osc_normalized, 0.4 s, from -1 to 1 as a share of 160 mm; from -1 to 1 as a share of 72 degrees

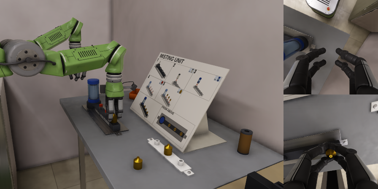R 520 -102 52, -1 0 -100, -18 -98 0, 0, tips 19 -10 148, 18 -1 143, -18 10 147, -18 2 142. L 472 302 130, 0 0 -100, -36 93 0, 25, tips 19 20 146, 18 -21 147, -18 -20 147, -18 20 146. Base. Camera 203 -899 418, 46 84 -30, 88 -47 4

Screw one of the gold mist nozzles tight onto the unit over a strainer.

[0.002, 0.000, -0.001, -0.004, -0.004, -0.071, 0.38, 0.001, -0.123, 0.019, 0.000, 0.163, 0.027, 0.000, 0.140, 0.031, 0.000, -0.166, 0.028, 0.000, 0.000, 0.000, 0.000, 0.000, 0.000, 0.61, 0.000, 0.000, 0.000, 0.000, 0.000, 0.000, 0.000, 0.000, 0.000, 0.000, 0.000, 0.000, 0.000, 0.000, 0.000]
